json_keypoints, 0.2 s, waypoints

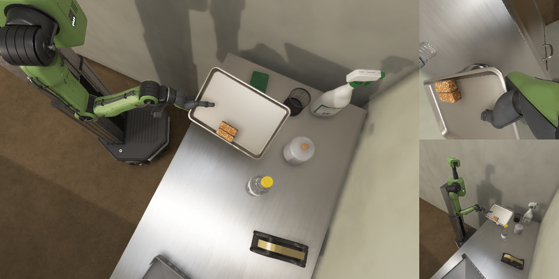R 560 -219 159, 95 -8 29, 29 5 -95, 0, tips 18 42 124, 21 56 126, 4 50 124, -11 45 119. Camera 543 -582 1024, 1 26 -97, 100 0 1
{"arm": {"points": [446.1, -209.2, 124.3, 557.5, -219.3, 168.7, 563.4, -218.3, 149.6], "thumb": [18.3, 41.7, 123.6], "index": [21.0, 55.7, 126.5], "middle": [4.2, 50.3, 124.0], "ring": [-11.2, 45.1, 118.9]}}

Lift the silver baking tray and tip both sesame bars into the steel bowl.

{"arm": {"points": [477.0, -182.5, 124.0, 583.6, -197.4, 178.1, 591.6, -194.5, 159.2], "thumb": [13.7, 79.7, 100.1], "index": [18.1, 22.7, 108.5], "middle": [4.4, 44.7, 120.8], "ring": [-12.0, 45.4, 119.0]}}
